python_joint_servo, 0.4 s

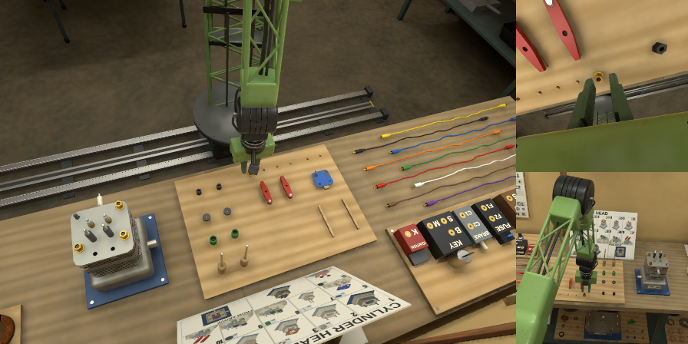R joints -2 56 109 -1 15 -12, 823 26 44, 0 -1 -100, 26 -97 1, 24. Torso joints 853. Base. Camera 1339 -40 864, -53 9 -85, 4 100 9
arm.servo_j([-0.035, 0.980, 1.901, -0.020, 0.258, -0.205])
arm.gripper.move(0.024)
torso.move(0.853)
base.move(0.000, 0.000, 0.000)

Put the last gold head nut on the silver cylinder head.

arm.servo_j([-0.043, 0.985, 1.908, -0.009, 0.253, -0.261])
